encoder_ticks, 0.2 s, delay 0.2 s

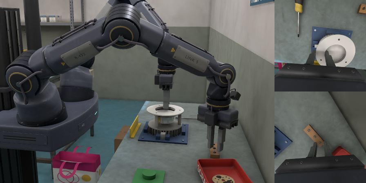R joints 0 64 11 58 -34 64 -33, 627 -144 36, 0 0 -100, 82 -58 0, 22. L joints -16 41 6 100 -30 51 42, 457 72 97, 0 0 -100, 1 -100 0, 32. Torso joints 505. Base. Camera 543 -1013 415, -17 95 -24, 98 18 0
2044,2776,2176,2712,1665,2780,1678,22,1871,2511,2118,3181,1709,2629,2527,32,505,0,0,2048

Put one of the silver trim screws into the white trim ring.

2047,2789,2172,2715,1662,2764,1680,22,1871,2512,2117,3182,1708,2627,2528,47,505,0,0,2048
